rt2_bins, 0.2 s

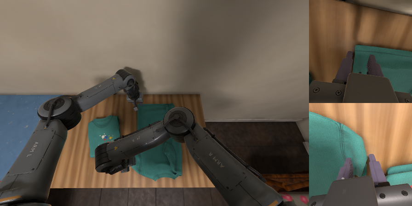R 197 138 67, 0 -8 -100, -18 98 -8, 36. L 557 113 56, 3 -5 -100, 0 -100 5, 33. Base. Head 0 66. Camera 220 0 816, 41 0 -91, 0 -100 0

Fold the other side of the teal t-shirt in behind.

0 128 128 128 128 128 129 157 128 128 128 128 128 129 164 128 128 128 128 128
